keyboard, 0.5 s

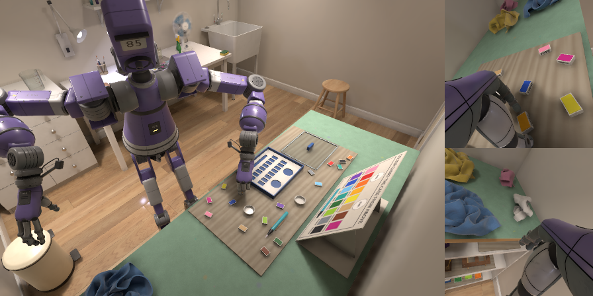R -574 667 421, 0 100 0, 10 0 -100, 96, tips 15 -12 123, 21 106 124, 4 106 125, -13 107 122. L 60 822 682, 0 100 0, 17 0 99, 26, tips 15 -18 125, 15 -75 125, 6 -44 74, -10 -40 66. Base. Camera 854, -2 65 76, 100 3 0

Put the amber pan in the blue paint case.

L> f5 x15 thumb 0 -13 0 index 0 11 0
